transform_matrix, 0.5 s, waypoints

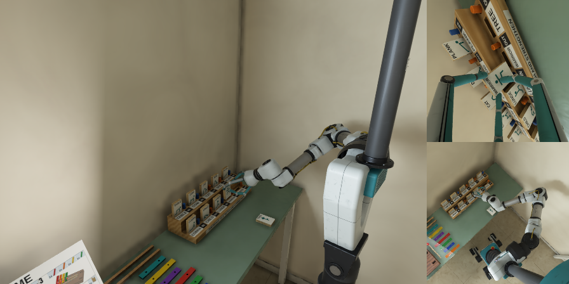R 639 -202 115, 77 10 -64, -44 80 -41, 43, tips 0 -35 199, 11 6 195, -31 20 200. Base. Camera -147 762 847, 64 -68 -35, -73 -68 0
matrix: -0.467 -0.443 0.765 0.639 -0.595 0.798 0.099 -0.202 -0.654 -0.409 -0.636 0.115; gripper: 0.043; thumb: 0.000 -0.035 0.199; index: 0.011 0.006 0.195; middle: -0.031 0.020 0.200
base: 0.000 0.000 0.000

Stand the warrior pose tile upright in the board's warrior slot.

matrix: -0.274 -0.353 0.895 0.658 -0.594 0.794 0.131 -0.225 -0.757 -0.495 -0.427 0.097; gripper: 0.028; thumb: 0.000 -0.019 0.196; index: 0.010 0.006 0.194; middle: -0.016 -0.001 0.194
